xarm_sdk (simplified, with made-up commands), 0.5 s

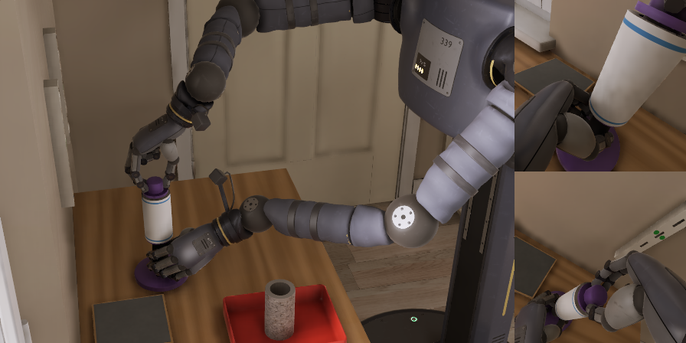R 653 -117 223, 0 0 -100, 95 -30 0, 24, tips 16 28 124, 24 66 125, 6 67 125, -10 42 57, -22 41 51. L 659 -120 54, 45 -70 -56, -84 -54 -1, 19, tips 15 -28 124, 21 -60 125, 4 -65 126, -11 -64 122, -27 -58 109. Base. Camera 1058 1142 1067, -37 -76 -53, -90 44 0
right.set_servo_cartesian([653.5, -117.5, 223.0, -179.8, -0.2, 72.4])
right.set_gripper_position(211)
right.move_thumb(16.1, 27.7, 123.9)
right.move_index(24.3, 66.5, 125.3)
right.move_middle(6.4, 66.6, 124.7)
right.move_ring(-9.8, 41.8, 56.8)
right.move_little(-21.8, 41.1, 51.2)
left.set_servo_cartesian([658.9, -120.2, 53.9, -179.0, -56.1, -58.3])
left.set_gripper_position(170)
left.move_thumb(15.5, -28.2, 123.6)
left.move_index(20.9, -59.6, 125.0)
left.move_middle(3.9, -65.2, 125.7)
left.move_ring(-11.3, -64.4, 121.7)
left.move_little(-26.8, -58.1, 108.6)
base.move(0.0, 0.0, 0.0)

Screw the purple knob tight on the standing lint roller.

right.set_servo_cartesian([656.6, -119.1, 222.0, -180.0, 0.0, 12.2])
right.set_gripper_position(80)
right.move_thumb(16.3, 46.4, 118.1)
right.move_index(22.6, 57.5, 122.9)
right.move_middle(6.0, 59.9, 122.4)
right.move_ring(-10.8, 42.7, 55.9)
right.move_little(-21.6, 41.5, 50.9)
left.set_servo_cartesian([659.5, -119.3, 47.0, -179.9, -55.9, -57.4])
left.set_gripper_position(36)
left.move_thumb(16.3, -59.2, 111.6)
left.move_index(20.0, -46.8, 120.0)
left.move_middle(4.4, -54.1, 121.7)
left.move_ring(-11.0, -59.7, 120.6)
left.move_little(-27.8, -58.1, 109.0)
base.move(-0.1, 0.0, 0.0)
